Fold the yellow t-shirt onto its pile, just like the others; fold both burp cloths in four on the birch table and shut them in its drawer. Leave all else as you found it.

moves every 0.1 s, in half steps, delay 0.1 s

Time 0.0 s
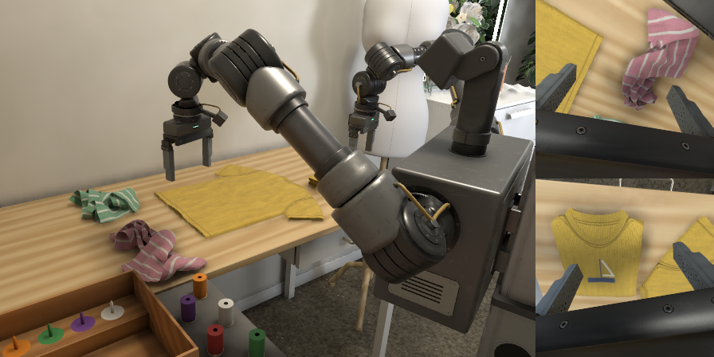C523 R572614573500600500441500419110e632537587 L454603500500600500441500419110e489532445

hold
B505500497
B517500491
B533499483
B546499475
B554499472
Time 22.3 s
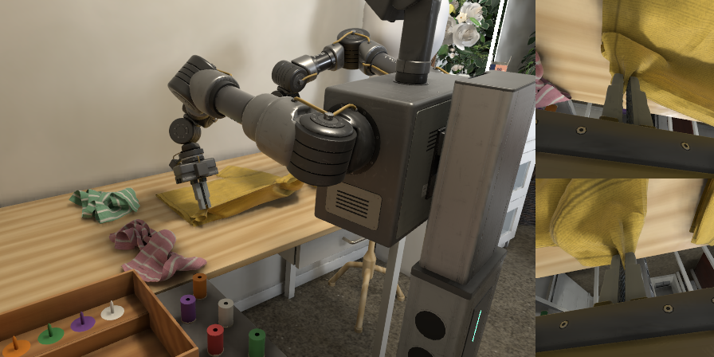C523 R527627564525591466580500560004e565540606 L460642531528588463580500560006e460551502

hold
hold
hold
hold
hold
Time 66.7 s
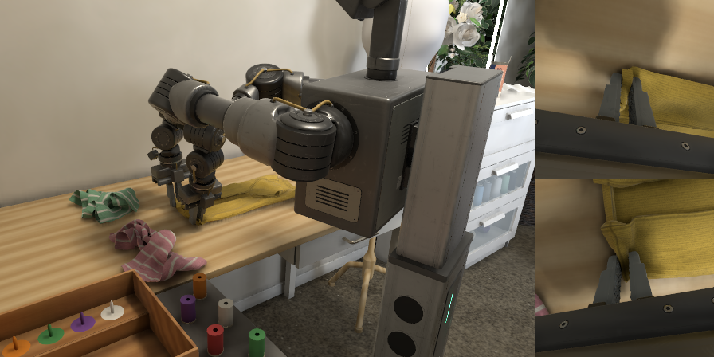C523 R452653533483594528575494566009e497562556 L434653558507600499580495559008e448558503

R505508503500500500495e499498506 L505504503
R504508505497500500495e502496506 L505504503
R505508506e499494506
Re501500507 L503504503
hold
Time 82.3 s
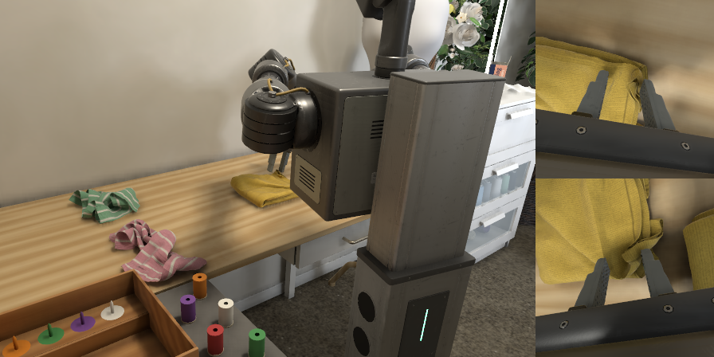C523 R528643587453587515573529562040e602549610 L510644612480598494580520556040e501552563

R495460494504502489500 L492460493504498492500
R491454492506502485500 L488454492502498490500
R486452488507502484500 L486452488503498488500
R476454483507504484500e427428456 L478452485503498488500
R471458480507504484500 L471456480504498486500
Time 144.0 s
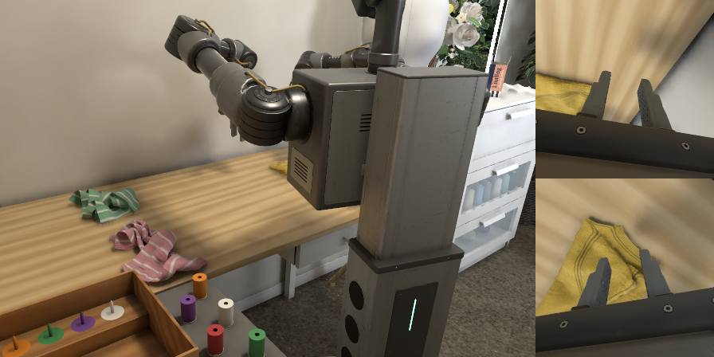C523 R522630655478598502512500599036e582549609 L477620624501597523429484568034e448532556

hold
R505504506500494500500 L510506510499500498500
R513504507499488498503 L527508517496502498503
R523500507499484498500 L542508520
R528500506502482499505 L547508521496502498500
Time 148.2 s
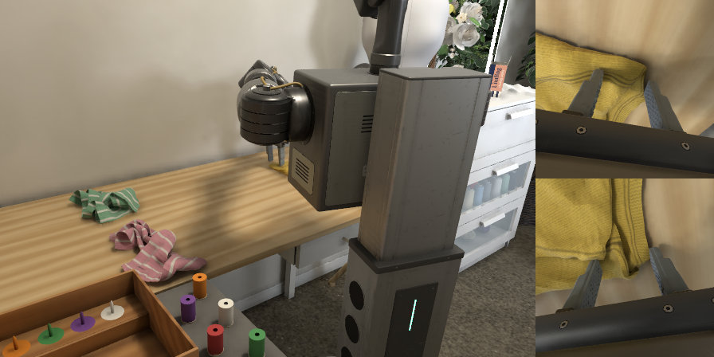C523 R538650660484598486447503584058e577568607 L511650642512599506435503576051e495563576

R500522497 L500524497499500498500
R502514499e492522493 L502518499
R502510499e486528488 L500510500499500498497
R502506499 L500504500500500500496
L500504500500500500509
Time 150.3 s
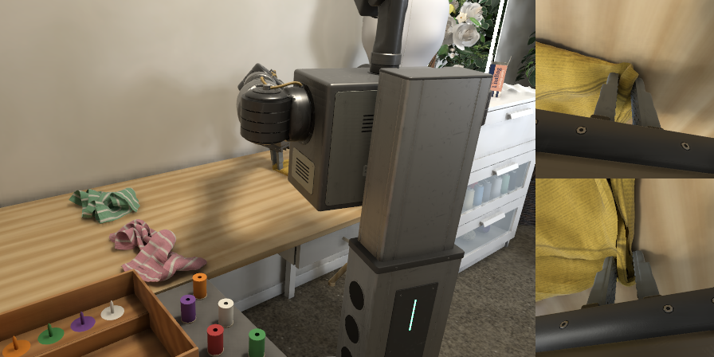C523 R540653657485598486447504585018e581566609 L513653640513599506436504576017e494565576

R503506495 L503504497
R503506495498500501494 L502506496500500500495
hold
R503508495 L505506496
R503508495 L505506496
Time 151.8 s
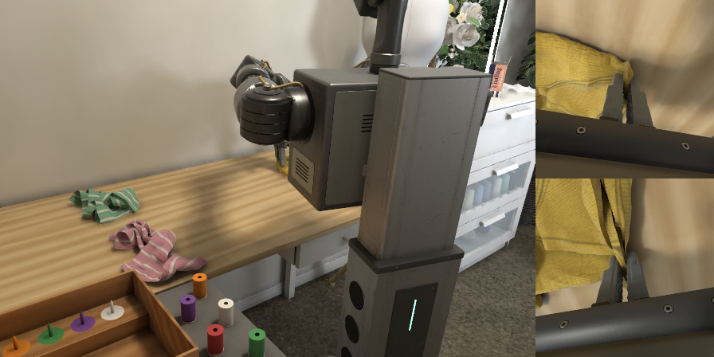C523 R543646653484598487446502584007e592555613 L516646636513599507436503577006e487557575

R517436479503500503500 L517436479504500502500
R518432475503500503500 L518432475504500502500
R523428471504498502500 L525428470504500502500
R525426467505498503500 L527426466505502503500e483434485
R528426462 L528428462505502503500e487436484
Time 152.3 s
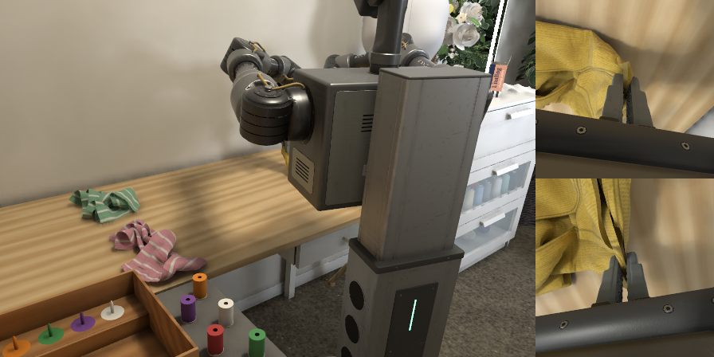C523 R548630647482598491446498584007e607540615 L521630630511599511436498577006e481544572

R532428459504500505500 L532428459505500503500
R533432458504500505500 L533432458504500502500
R535438457504500505500 L535436457504500502500
R536444456504498502500 L535444454504502502500
R536448456504498502500 L537450453505502503500
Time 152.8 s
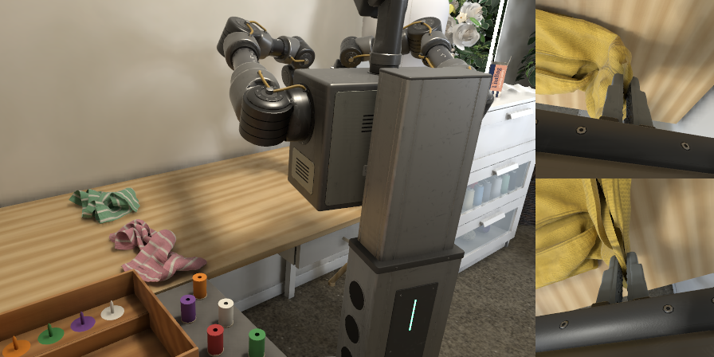C523 R556614638478597494446493584007e624529612 L529614620508598516437493577006e479531569

R536456456504498502500 L535458454
R533464458503500503500 L535464457504500502500
R532472459503500503500 L532472459504500502500
R528478465503500503500 L528478462504500502500
R525484467 L525484467
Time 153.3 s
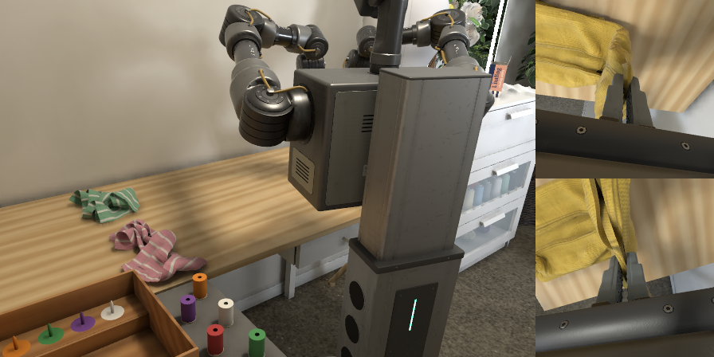C523 R564605628476597498445489583007e638523608 L537606610507598520437488577006e481525567

R522488472501500502500 L522490470501502502500
R517492476 L518492475501502502500e512484496
R515494483501500502500 L513494482
R508498488 L508496488
L503500495500500500500
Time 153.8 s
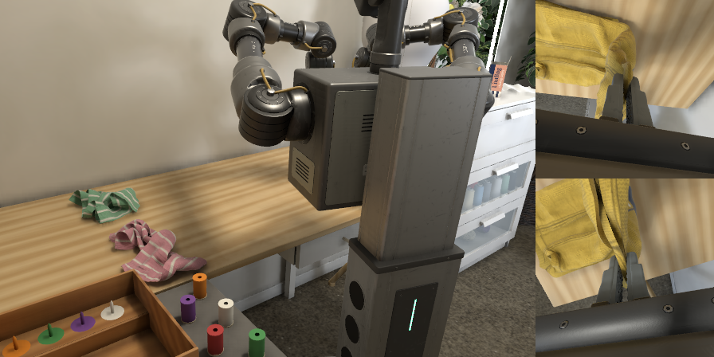C523 R568604623475597499446487583007e644523607 L541604605506598521438487577006e483522566

hold
hold
hold
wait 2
L500500500
hold
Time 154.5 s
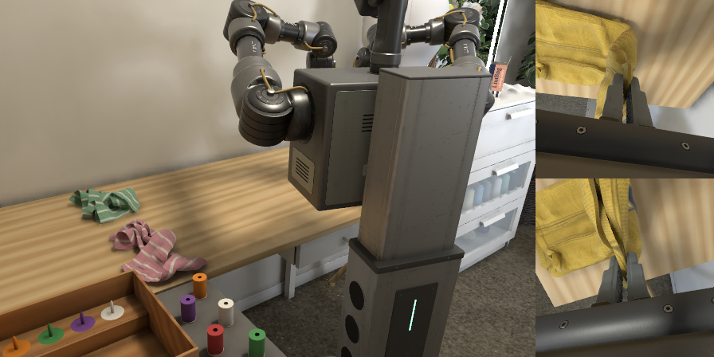C523 R568604623475597498445487583007e644523607 L541604605506598521438487577006e483522566

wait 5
L498500501
R498498504 L497500503 B499500498
R495498509502498499500 L493500508 B496500496
R490500513 L492500512500498500500 B493500495
R487500516500498500500 L488498514 B491500495
R479498519500498500500 L483498517503496500500 B490500495
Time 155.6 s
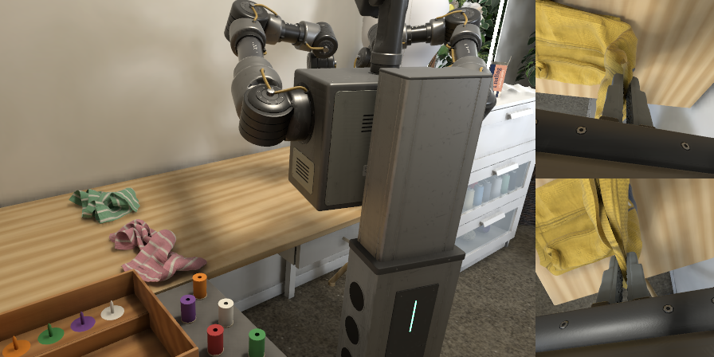C523 R569604623475597499446487583007e645523603 L543604605506598521439487578006e485523565

R474498526500496500500 L476498522 B488500493
R471500531 L473500527500496500500 B487500492
R471500531501496502500 L473498527500496500500 B486500491
R469500532501496502500 L471500528500494500500 B485500490
R469500535500494500500 L471500531 B483500488
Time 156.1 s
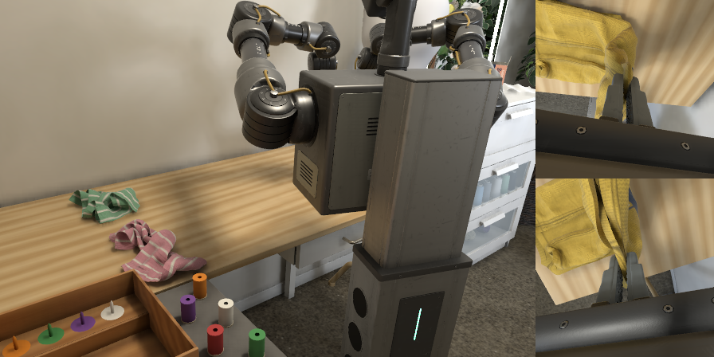C523 R570604623475597499447487584007e643523596 L544604606506597521439487578006e487523562

R468498536 L470498529500494500500 B483500489
R463498534502496499500 L467498529 B484500489
R461498534503494500500 L463500530500494500500 B485500490
R461500534500494500500 L464502529500494500500 B485500489
R465502533500494500500 L467500529500494500500 B485500489
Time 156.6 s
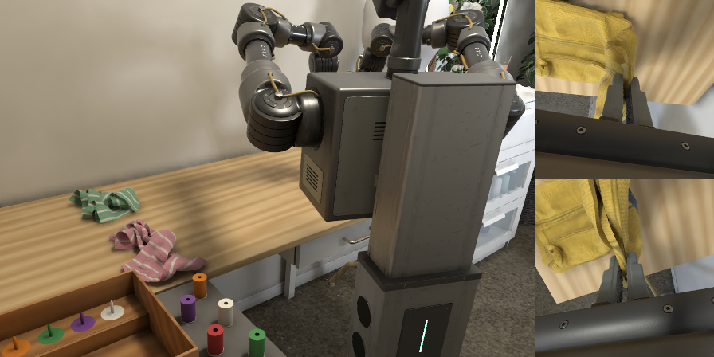C523 R571603623475597499447487584007e639524587 L544604606506598521439487579006e490525557

R468500528 L472498523501496502500 B487500491
R470498524501496502500 L474498518501496502500 B489500492
R471498521501496502500 L474500516500496500500 B491500492
R477502519500496500500 L478502515500496500500 B493500493
R483502514 L483500511500496500500e495496497 B495500495
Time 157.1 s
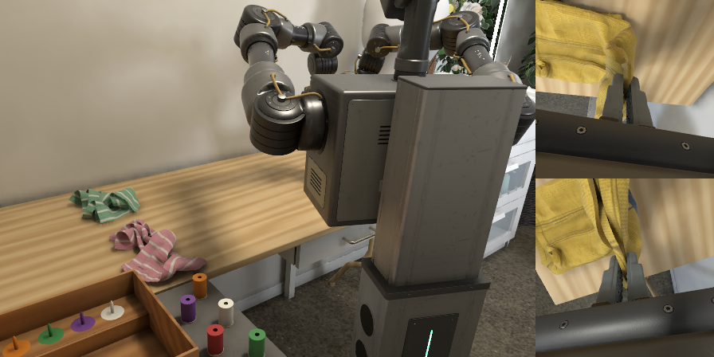C523 R570603623474597499446487583007e633525581 L543604606506598521439487578006e491525554

R486500508502498499500 L487500506e495494497 B497500496
R491498502 L490498500500498500500
R492498499500498500500 L493500498
L494500499500498500500
R496502501
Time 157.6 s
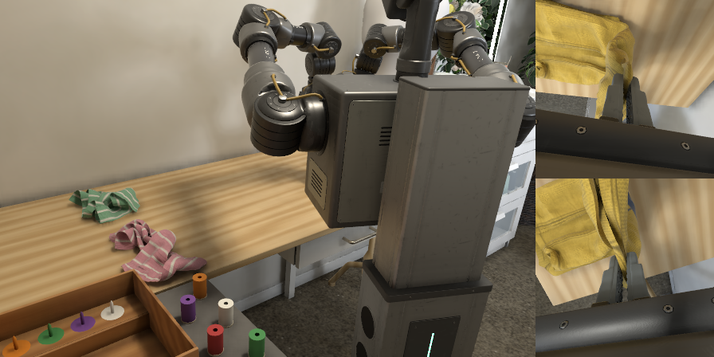C523 R568603623475597499445487583007e630525580 L542604606506597521438487577006e490525553

L497500500
R499498498
R499498498
R497498500500498500500 L496500498
R497500500
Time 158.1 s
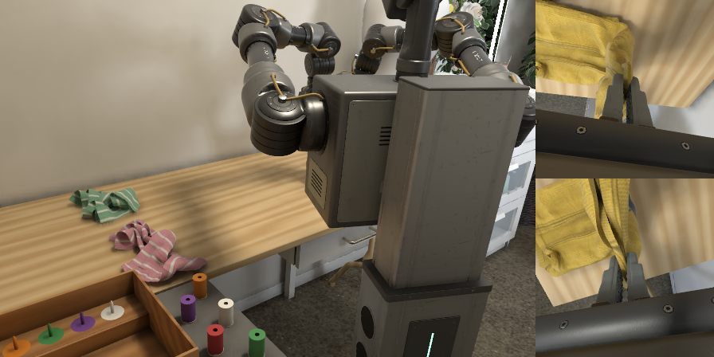C523 R568604623475597499446487583007e630525579 L541604606506597521438487577006e490525553

hold
hold
hold
R506498495 L509498492
R512498490503500500500 L517498486501500502500
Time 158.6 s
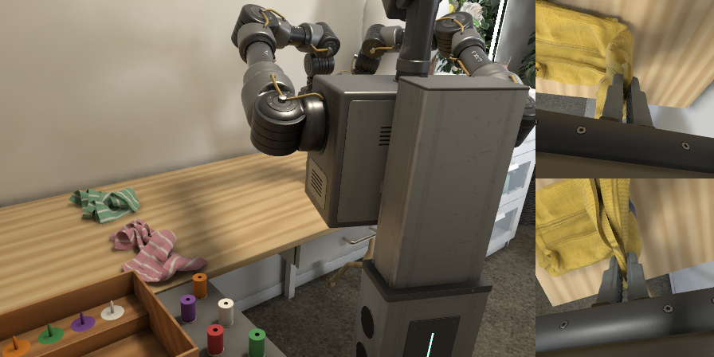C523 R568604623475597498445487582007e630525579 L541604605506598521438487577006e490525553

R519498485504500502500 L523498481504500502500
R521498478505500503500 L522498477504500502500
R523500474505498503500 L524498473505500503500
R522500470505498503500 L525500470505498503500e516482495
R525504467505498503500 L527504466505498503500e522474490
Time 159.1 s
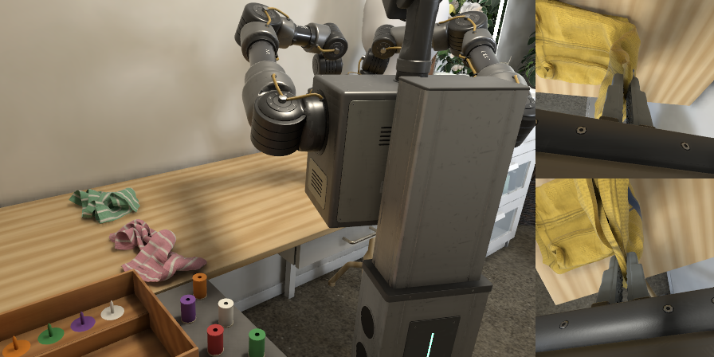C523 R572604618473596502444483581007e641524579 L547604600504597525438483576006e493523553

R528506465507500505500 L528508462507498502500e522478492
R531514462507500505500 L533514458507500502500
R532518459507498505500 L533518458508500504500
R532526459507498505500 L533526458507500505500
R532530459508498507500 L533532458507498505500
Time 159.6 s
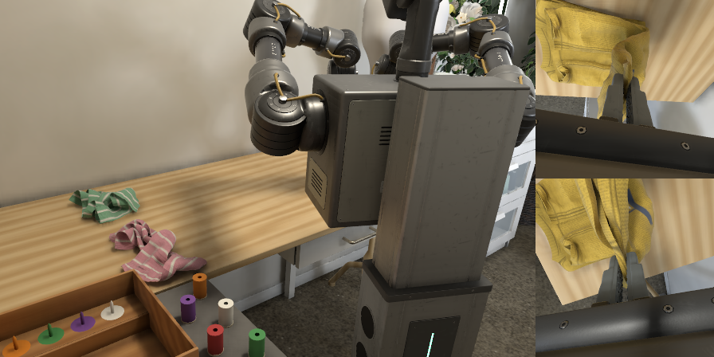C523 R580607609469595507445476580007e655526577 L554607591501595531438476575006e499521552

R533536461509498505500 L533536458508498504500
R533542461508498504500 L533540461508498504500
R530548463508500504500 L531546462508500504500
R528550465507500505500 L528552465508498504500
R525552467508498507500 L527554466508498504500e559524504
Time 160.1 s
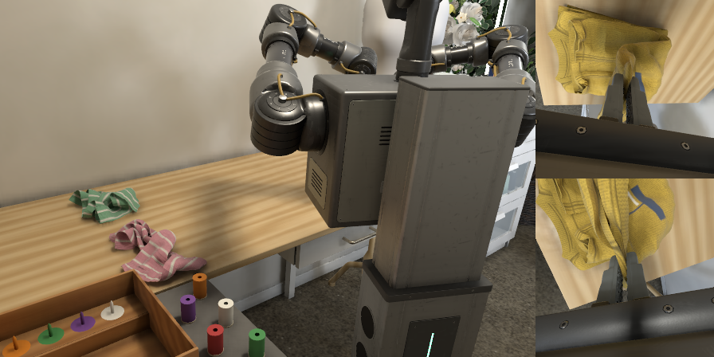C523 R587617600465593514445468577007e668533575 L562618581497593537438469572006e510526554

R525554470507498505500 L523554468507498505500
R522554472507498505500 L522552472507500505500
R520552477507500505500 L518552475507500505500
R515548480508500504500 L517548479507500502500
R513546484507500502500e519532498 L513546482507500502500
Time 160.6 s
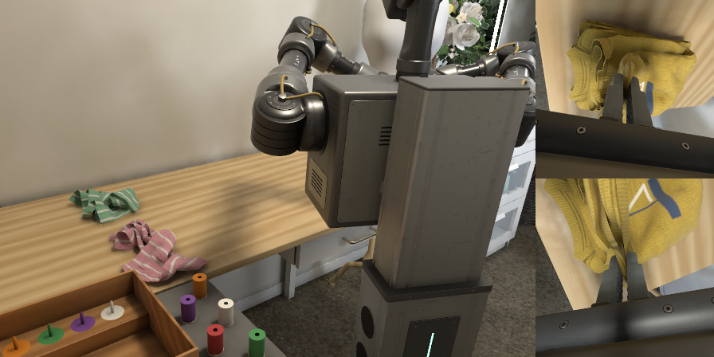C523 R592630594461590519446461575007e676544574 L567630575494590542438463570006e523533555

R510540487505498503500e513526497 L512540486
R508536488504498502500e512530498 L508536488504498502500
R507530489504500502500e513526497 L507530489504498502500
R507524492504500502500 L504524492
R505514496 L502514496501500502490
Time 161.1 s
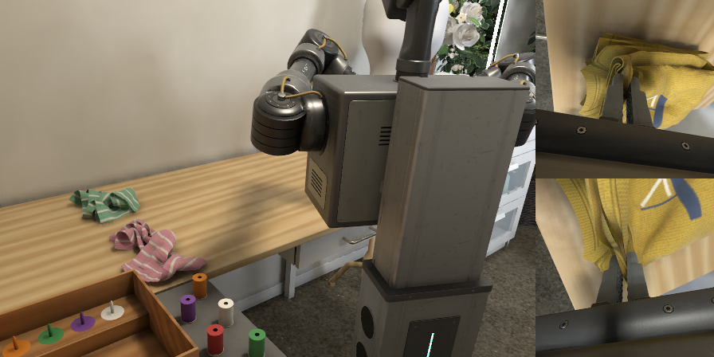C523 R594638592459589522446457573008e679550573 L569638572492589545438460568006e530540555

hold
hold
hold
hold
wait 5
R495492504 L495492504501500502500
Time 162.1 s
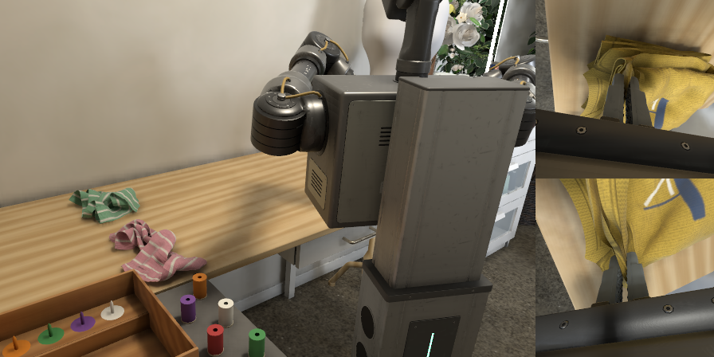C523 R594639591459588522446457572008e679551573 L570639572492589546439459568005e531540555

R491484508 L491484508
R487476513 L486476511
R487476513501500502500 L486474514
R486474514 L486474514503500500500
R486476514 L484478513
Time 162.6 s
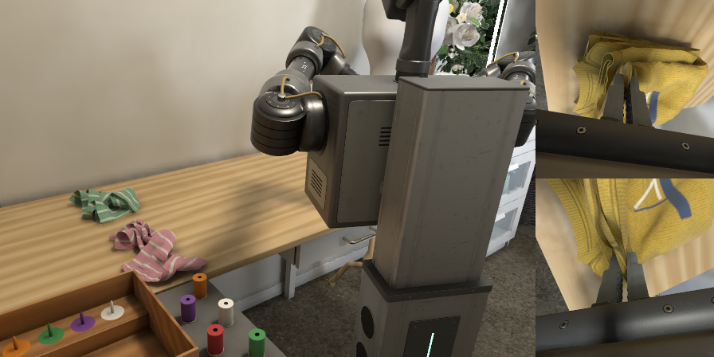C523 R592634594458588523446456572007e677548574 L567634575491588546439459567005e527536555

R486480511503500500500 L486482511503500503500
R488486510504500502500 L486486511503498503500
R491496508 L491494508
R494502505 L492502506
R496510501501502502500 L496510501501500502500
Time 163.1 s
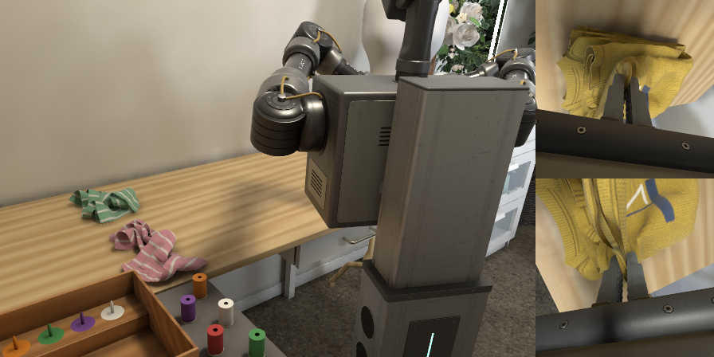C523 R589632596457587524447454571007e676546575 L564632577490587548439457566005e525534555

R499516498 L497516500504500502500
R502522496503500503500 L499522496
R503522495 L501522494
R503522495 L503522495501500502500
R502518496 L502520496
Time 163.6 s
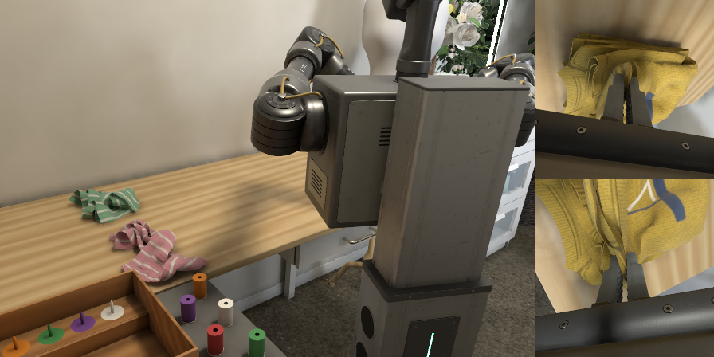C523 R589636595456586525448453571007e677551575 L564636576489586549439455565005e527538556

R500512497
L499504498
hold
hold
R502500496502500499503 L502500496500500500510
R505498493502500499513 L505500493500500500515
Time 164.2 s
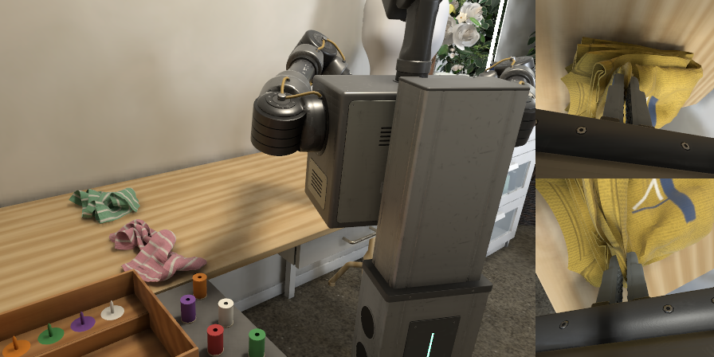C523 R589638595456586525448453571007e677552575 L564638576489586550440454565005e528540556

R507498492 L507498492
R507498492500500500519 L507498492500500500518e513492494
R505498491 L505498491
R505498491500500500510 L505498491500500500510
R505498491 L505498491
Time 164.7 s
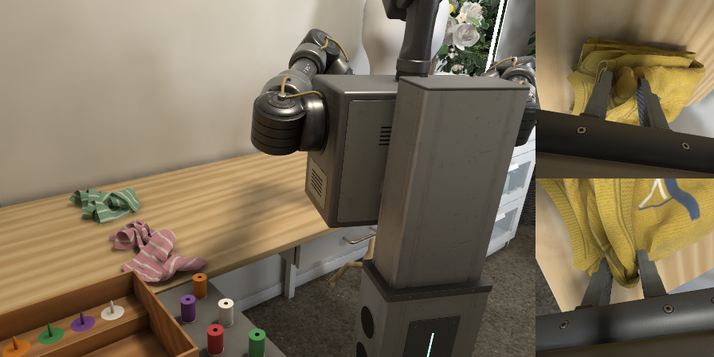C523 R591637593456586526447452571037e678551574 L566638574489586549440454565037e531538555

R505496491 L507496492
R505490491497502500500 L507490492497500500500
R507482492496504498500 L505482491
R507474492493506498500e493468498 L502472490493502498500
R507466492492508496500 L501464489492502496500
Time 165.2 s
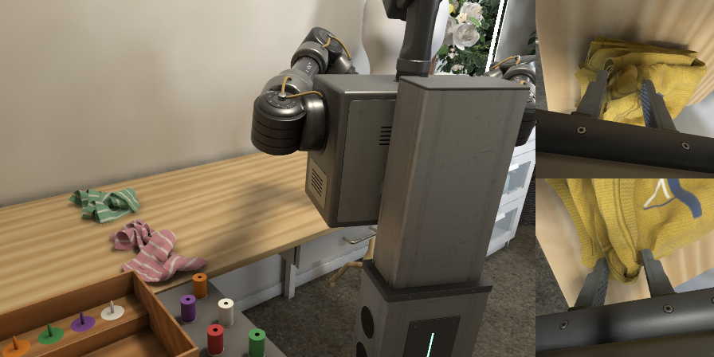C523 R593635591457587525449454572041e679548573 L567635572489587548439455566040e531536554

R508460491488508494500 L498454488489502496500e474456493
R508454494487510493500 L494450489489502496500e473438486
R507450497487510493500 L485444491489502496500e456434487
R507446502487512493500 L473440491489504496500e438444490
R506446508484512493500 L458440493486502496500e418452494
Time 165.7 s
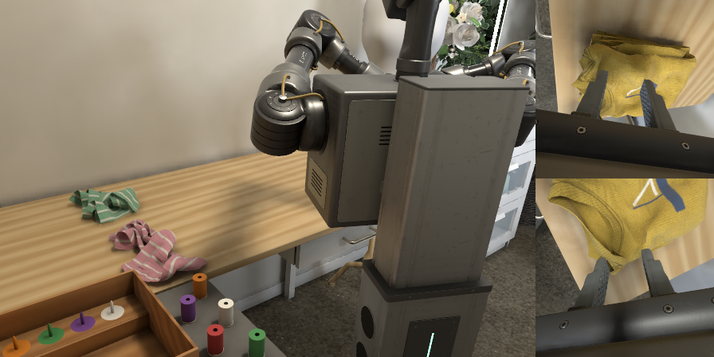C523 R595625590463591520453463580041e677537572 L566624570493591541439463571040e522523552

R504448512484512493500 L444442494486502496500
R504452517484512493500 L429448495485502494500
R503454523485512491500 L417452495486504496500
R503458526487510493500 L405462494486504496500
R503464526487510493500 L398470494489502496500
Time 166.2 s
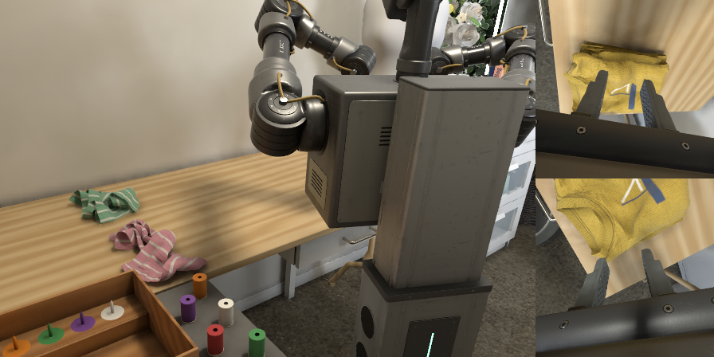C523 R596613594471595511459477588041e673528571 L550611568498595531440474576040e496515549

R503472526488510494500 L397480493489502496500e379490471
R503478523491508495500 L404484492490502498500
R503484520492506496500 L417492492492502499500
R503488516495504497500 L433496493494500499500
R502494512 L459498497
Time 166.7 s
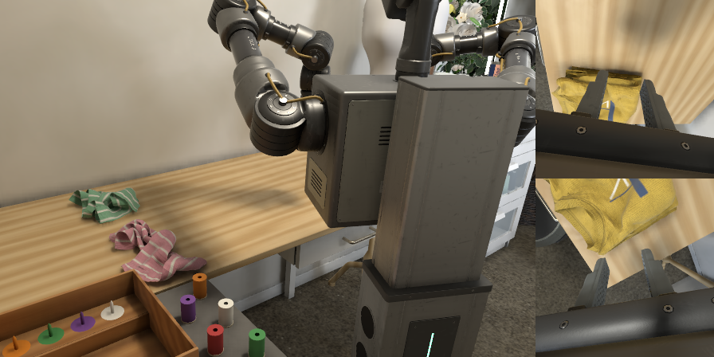C523 R596607599475597504464487593041e668525571 L528607566501597523441482579040e471515542

R501498504
L497500500
hold
hold
L500500500 B500500502
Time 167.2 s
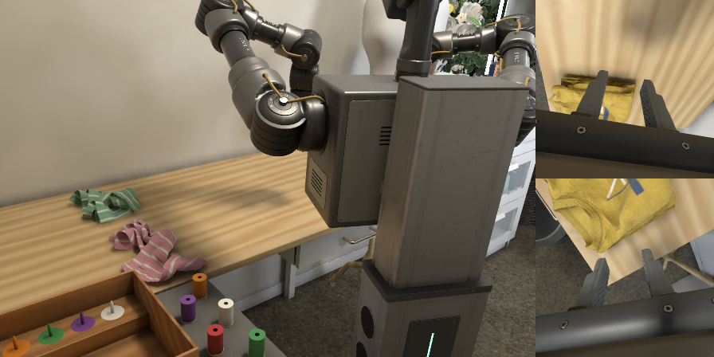C523 R597607600476597504465487593041e668524571 L524607566501597523441482579040e468515541

B500500510
B500500522
B500500534
L496500498 B500500544
R494500499 B500500553
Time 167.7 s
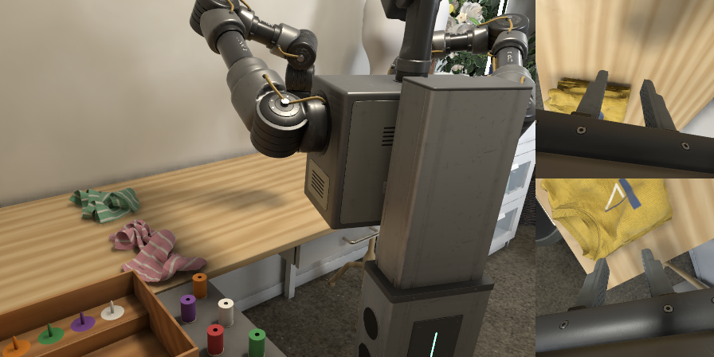C523 R587607602475597502458487590041e658524579 L517607562499597522435482574040e462515532

B500500562
B500500569
L499500498 B500500575
R497498500 B500500579
B500500582
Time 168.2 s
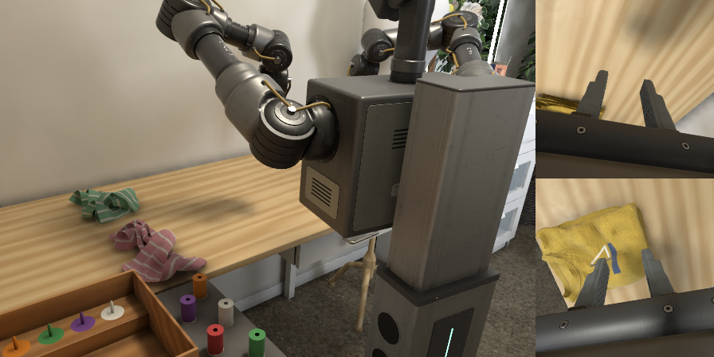C523 R552607601476597496438487577041e625524598 L494607546494597522419482556040e448515502

B500500581
L499498498 B500500580
B500500577
B500500574
R502500499 B500500567
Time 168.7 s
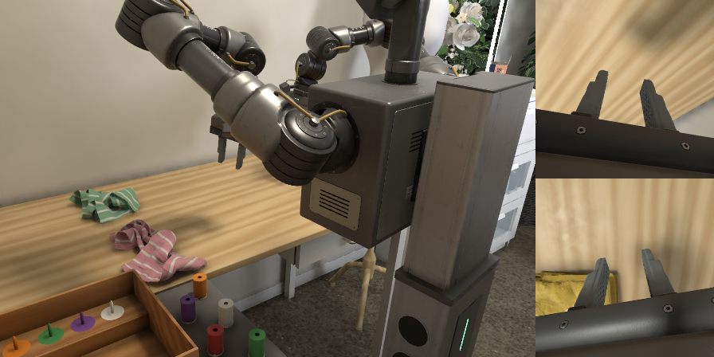C523 R513607590478597489418487556041e584524607 L473607520488597519407482531040e441515465

B500500560
L501500502 B500500551
B500500541
R504500502 L503500503 B500500529
B500500518
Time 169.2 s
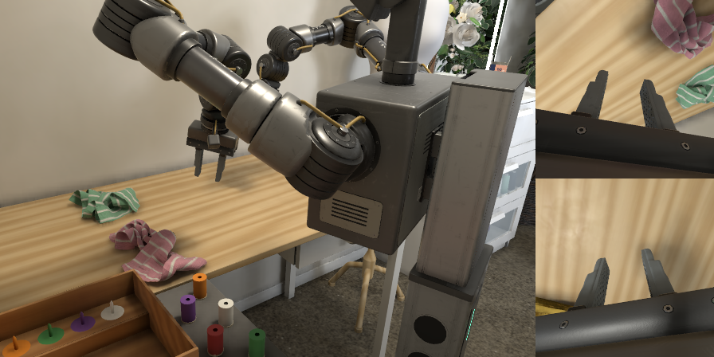C523 R489607576480597486409487540041e559524607 L464607500484597516402482512040e443515442

hold
R503500503 L503500503
hold
hold
hold
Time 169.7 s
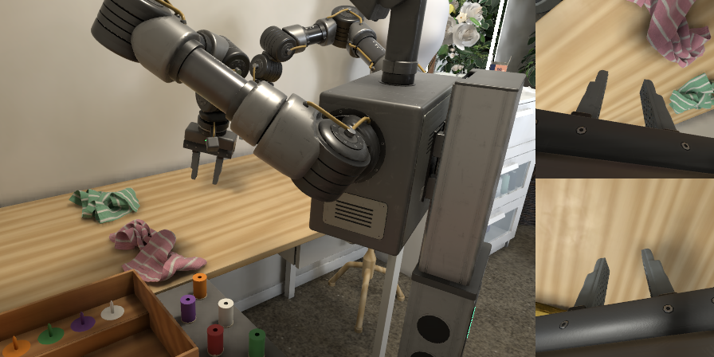C523 R488607575480597485408487538041e558524607 L463607499484597516402482510040e443515441

R499500498500502500500 L499500498
R497500490496514498500 L495500497498506501500
R493500482492528496500 L489502493496514501500
R490500475488536494500 L484502490496518501500
R486502470488538494500 L482504487496520501500
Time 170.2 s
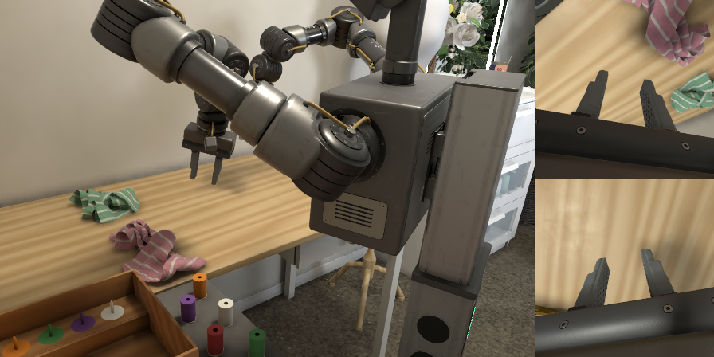C523 R487607573480597484413490549041e556525607 L462607498484598515403482516040e442516440

R485502466489538493500 L480504485496520501500
R487502464489538493500 L480504485496520501500
R486502463489538493500 L478502485496522501500
R485504458488538494497 L476504483494522502497
R482504455488538494497 L473506483494522502500
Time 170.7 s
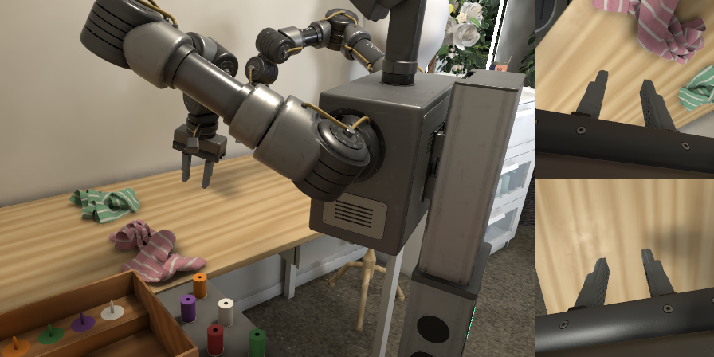C523 R484607565480596482433500574041e551527605 L457608495486598514407482533040e440517434

R482504455488540494500 L473506483494522502500
R481504454488538492500 L472506481496524501500
R481506451488538492500e468500482 L472506481496526501500
R480506449488540492500e464504480 L471508480496526501500
R479508448488540492500e465508482 L471510480494526502500
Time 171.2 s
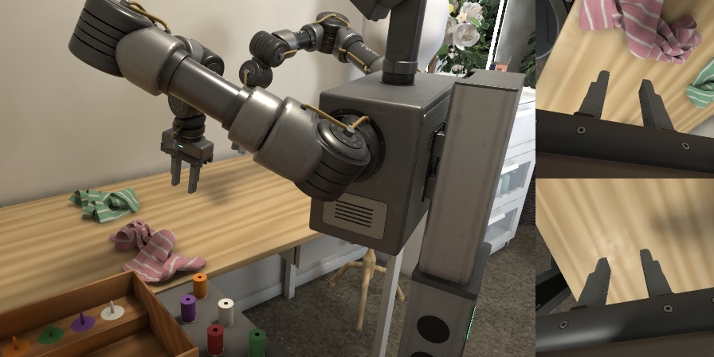C523 R479609554480596479460511591038e543528602 L451609490488598513416483552037e437520428

R477508446487540493500e461516480 L471510480494526502500
R477510446487538493500e463512479 L469510481496526501500
R477510446488540492500 L469512481496526501500
R479512445487540490500 L471514480496528501500
R476512445487540490500 L471514480494528502500
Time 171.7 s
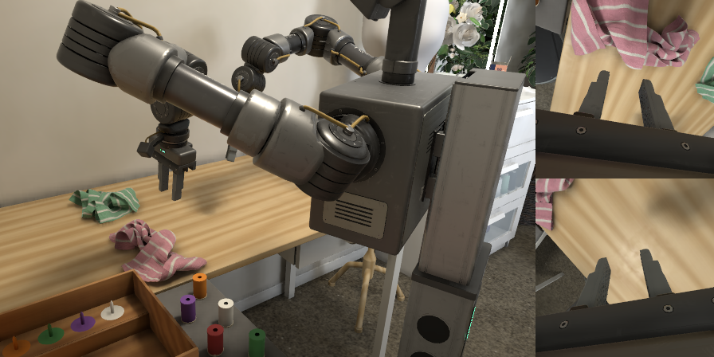C523 R474611541479595476493523597038e533532596 L443612485489599511430485569037e435523422

R477512446487540490497 L469514481496528501497
R479514445487540490500 L471516483496528501497e497506484
R479514445487540490500 L473516483496530501500e497506484
R479516445487538490500 L473516483496530501500
R477518446487538490500 L475516484496530501500
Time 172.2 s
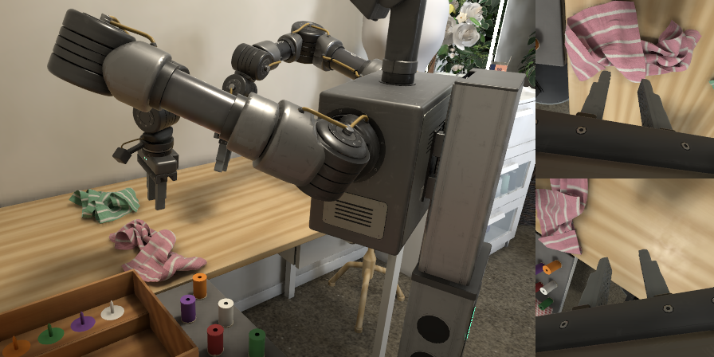C523 R469614528479594473527532591035e524537589 L437616481491599509449488585034e434525418

R477520446487540490500 L475520484494528499500
R477518449487540490500 L476520486494528499500
R480520449488540489500 L476522486496530501500
R480520452488538489500 L479520486496530501500
R481522451486538488500 L480522488496528501500
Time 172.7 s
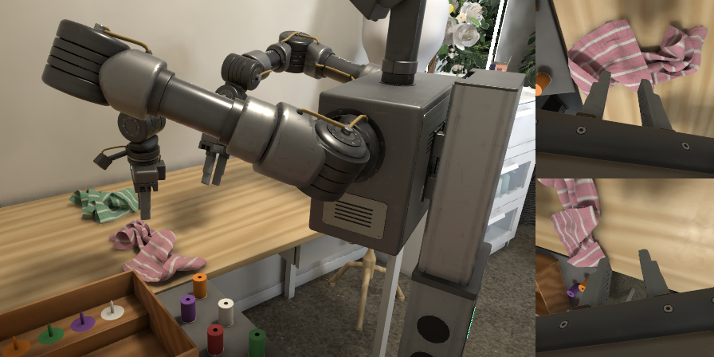C523 R464619515478593471557536574035e516543582 L431621477493600507471491595034e433529415

R482520455486538488500 L481522489496528501500
R483522457486538488500 L483522491497528500500
R482522458488538489500 L483522491496528498500
R483524460487538487500 L484522490496528498500
R484524461487538487497e480524472 L485522491497528500497
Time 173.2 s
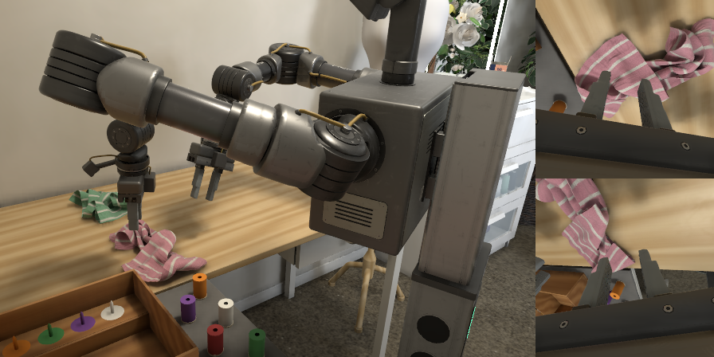C523 R459624504477592468580536547035e510551575 L426626475495600505494495600034e432532415

R485524466487538487500 L488522494497528500500e498506504
R485522466487538487500 L489522496497526500500
R488522466487538487500 L489522496497526500500
R488522469487538487500 L489522496497526500500
R487522472487538487500 L490522498497526500500
